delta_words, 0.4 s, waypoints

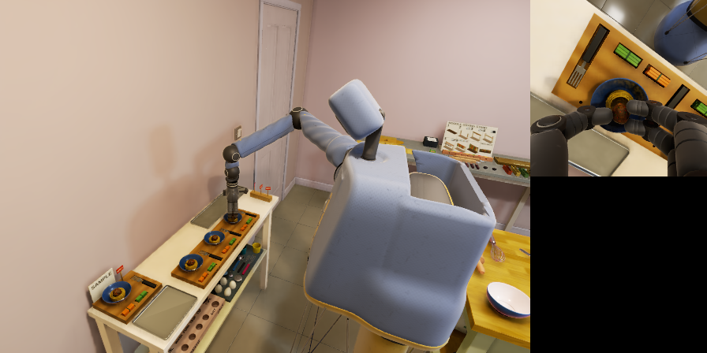R -137 924 1328, 0 100 -1, 13 -1 -99, 17, tips 0 -20 158, 15 20 160, -15 20 160. Base. Camera 994, 2 46 89, 100 -5 0

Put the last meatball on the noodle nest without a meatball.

R down 8 away 2 tipaway 0 close 4t500502499i500498498m500498500 B500500500
